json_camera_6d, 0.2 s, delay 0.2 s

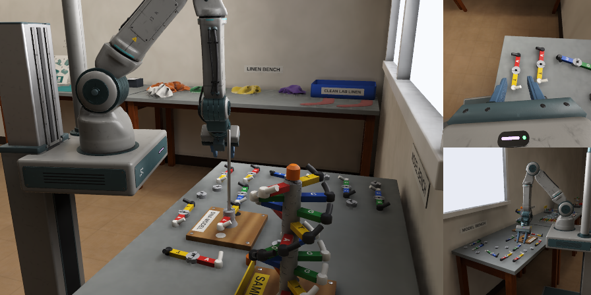R 7 18 1258, 11 56 82, 99 4 -16, 43. Base. Camera 1253, -1 -96 -28
{"arm": {"position": [0.007, 0.018, 1.258], "rotation": [0.119, -0.825, 0.553, 0.987, 0.038, -0.155], "gripper": 0.043}, "base": [0.000, 0.000, 0.000]}

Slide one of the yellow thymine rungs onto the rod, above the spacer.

{"arm": {"position": [0.012, 0.038, 1.325], "rotation": [0.182, -0.827, 0.532, 0.968, 0.055, -0.245], "gripper": 0.043}, "base": [0.000, 0.000, 0.000]}
